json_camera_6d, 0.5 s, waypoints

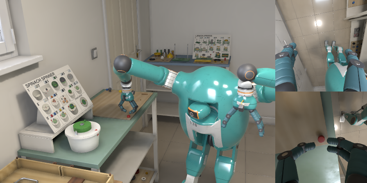R -61 138 1837, 5 94 35, 87 13 -47, 27, tips 0 -22 130, 12 22 130, -12 22 130. L 427 149 1145, 5 94 33, -84 -14 52, 126, tips 0 75 145, 12 -74 147, -12 -74 147. Base. Camera 775, -5 -94 -33
{"right": {"position": [-0.061, 0.138, 1.837], "rotation": [0.487, -0.327, 0.810, 0.872, 0.128, -0.473], "gripper": 0.027, "thumb": [0.000, -0.022, 0.130], "index": [0.012, 0.022, 0.130], "middle": [-0.012, 0.022, 0.130]}, "left": {"position": [0.427, 0.149, 1.145], "rotation": [-0.536, 0.305, -0.787, -0.843, -0.137, 0.521], "gripper": 0.126, "thumb": [0.000, 0.075, 0.145], "index": [0.012, -0.074, 0.147], "middle": [-0.012, -0.074, 0.147]}, "base": [0.000, 0.000, 0.000]}

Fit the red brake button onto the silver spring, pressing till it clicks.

{"right": {"position": [-0.058, 0.168, 1.848], "rotation": [0.487, -0.329, 0.809, 0.872, 0.128, -0.473], "gripper": 0.027, "thumb": [0.000, -0.022, 0.129], "index": [0.012, 0.022, 0.130], "middle": [-0.012, 0.022, 0.131]}, "left": {"position": [0.427, 0.149, 1.145], "rotation": [-0.536, 0.305, -0.787, -0.842, -0.136, 0.521], "gripper": 0.126, "thumb": [0.000, 0.075, 0.145], "index": [0.012, -0.074, 0.147], "middle": [-0.012, -0.074, 0.147]}, "base": [0.000, 0.000, 0.000]}
